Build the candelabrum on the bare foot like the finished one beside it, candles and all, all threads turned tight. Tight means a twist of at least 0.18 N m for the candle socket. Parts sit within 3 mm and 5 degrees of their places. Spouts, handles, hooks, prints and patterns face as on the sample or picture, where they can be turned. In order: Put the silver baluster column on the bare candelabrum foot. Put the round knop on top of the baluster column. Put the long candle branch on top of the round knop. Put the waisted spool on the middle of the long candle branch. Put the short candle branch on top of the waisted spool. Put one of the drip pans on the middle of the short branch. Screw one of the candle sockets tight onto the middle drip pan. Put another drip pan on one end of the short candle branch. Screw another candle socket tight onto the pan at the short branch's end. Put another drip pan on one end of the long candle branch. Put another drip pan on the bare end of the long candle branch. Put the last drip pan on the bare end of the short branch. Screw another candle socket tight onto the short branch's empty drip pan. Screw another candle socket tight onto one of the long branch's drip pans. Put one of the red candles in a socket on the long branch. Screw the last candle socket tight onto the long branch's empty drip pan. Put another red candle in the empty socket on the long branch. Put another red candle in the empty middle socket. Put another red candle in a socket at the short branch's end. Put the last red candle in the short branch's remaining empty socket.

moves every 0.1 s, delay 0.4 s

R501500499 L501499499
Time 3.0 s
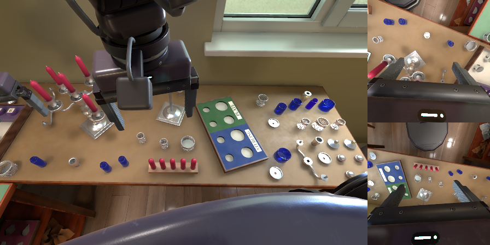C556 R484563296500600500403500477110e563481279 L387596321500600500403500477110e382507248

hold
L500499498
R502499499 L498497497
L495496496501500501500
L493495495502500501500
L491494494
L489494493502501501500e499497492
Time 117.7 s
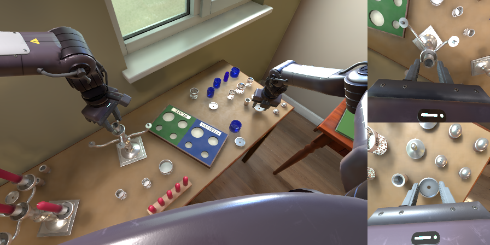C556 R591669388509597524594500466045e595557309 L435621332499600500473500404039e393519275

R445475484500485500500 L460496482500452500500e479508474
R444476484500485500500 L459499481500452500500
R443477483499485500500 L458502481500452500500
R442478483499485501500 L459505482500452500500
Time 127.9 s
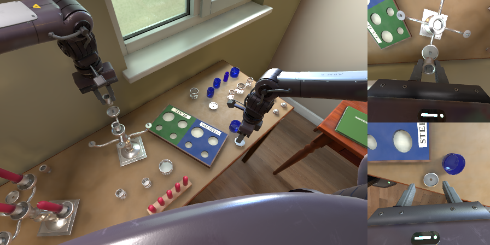C556 R561664343499600500549500587062e606553300 L430615353500600500414500449025e402528286

R499499498
hold
L499500498
R498498499 L498500498
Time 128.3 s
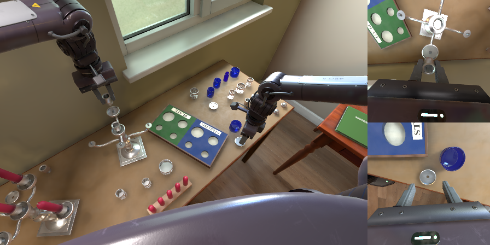C556 R563665343500600500549500587062e606553300 L431615353500600499414500449025e402528286

R497498499
hold
hold
L499499498
R500501498 L499500497
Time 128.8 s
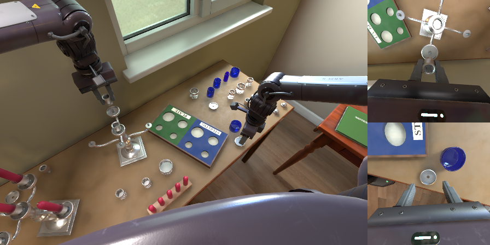C556 R562665343500600500549500587062e606553300 L430616353500600499414500449025e402528286

R499509498 L501506493
R499517498 L503512490501500500500
R499522499 L502514492
R498523499 L500513496
R498518499 L500512498
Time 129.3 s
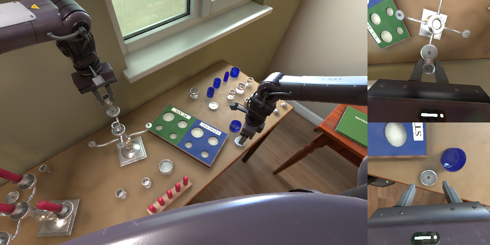C556 R562667343500600500549500587062e605553301 L430617352500600500414500449025e401529286

R499512499 L500510499
R500506499 L499506498
hold
hold
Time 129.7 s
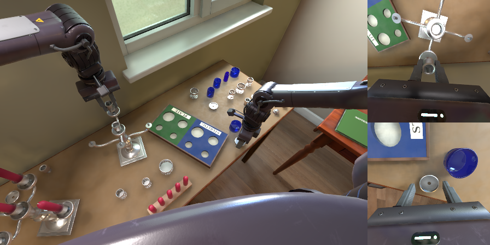C556 R562677343500600500549500587062e602557303 L431623350500600500414500449025e400532286

R499498499500500500460
R499498499500500500460
R499499499500500500460
hold
